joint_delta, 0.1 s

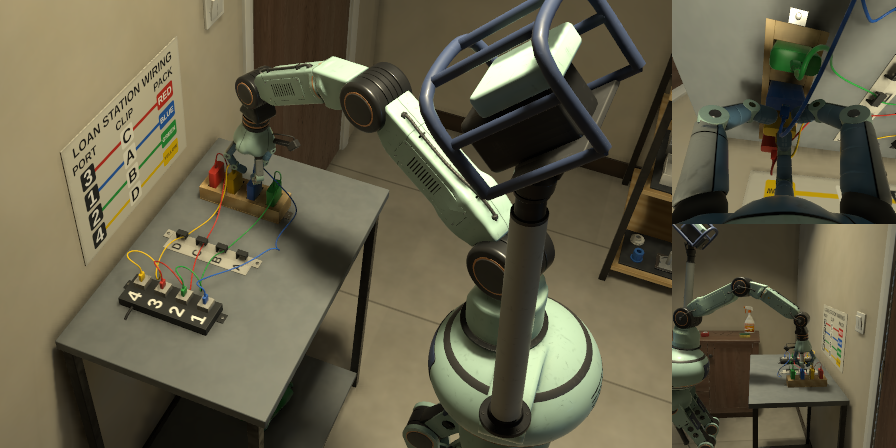R joints 22 49 66 5 54 -93, 599 -238 98, 8 -1 -100, 35 94 2, 20, tips 0 -17 133, 15 9 133, -17 10 133. Torso joints 290. Base. Camera -50 1118 1435, 22 -68 -70, -93 -36 5

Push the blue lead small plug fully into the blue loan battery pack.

R497525436483583534499t500500500i500500500m502498499 B500500500
